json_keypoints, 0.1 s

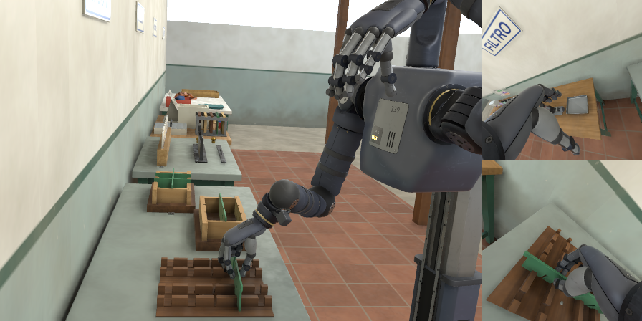R 443 -66 910, 0 -1 -100, 99 -16 0, 9, tips 15 34 125, 24 58 126, 6 58 126, -10 40 66, -21 39 60. L 396 359 1392, 0 0 -100, -95 -31 0, 96, tips 15 12 123, 21 -106 124, 4 -106 125, -13 -107 122, -28 -104 102. Camera 773 1024 1436, -28 -94 -21, -96 27 6
{"right": {"points": [443.2, -65.1, 1030.2, 429.3, -63.5, 910.2, 457.7, -68.2, 910.3], "thumb": [15.1, 34.2, 124.6], "index": [24.1, 58.0, 125.9], "middle": [6.3, 58.0, 125.7], "ring": [-9.8, 40.3, 65.8], "little": [-21.3, 39.1, 59.8]}, "left": {"points": [395.9, 359.7, 1512.1, 340.7, 341.6, 1392.1, 451.2, 377.2, 1392.0], "thumb": [15.1, 12.0, 123.1], "index": [21.1, -105.7, 124.2], "middle": [4.0, -106.2, 125.3], "ring": [-12.5, -106.9, 121.6], "little": [-28.1, -104.4, 102.2]}}

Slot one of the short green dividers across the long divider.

{"right": {"points": [443.3, -64.6, 1026.8, 433.7, -63.6, 906.7, 453.5, -66.9, 906.8], "thumb": [15.1, 39.2, 124.6], "index": [24.1, 51.0, 125.9], "middle": [6.3, 52.0, 125.7], "ring": [-9.9, 40.4, 65.3], "little": [-21.1, 39.2, 59.8]}, "left": {"points": [395.9, 359.7, 1511.8, 340.7, 341.6, 1391.9, 451.2, 377.1, 1391.8]}}
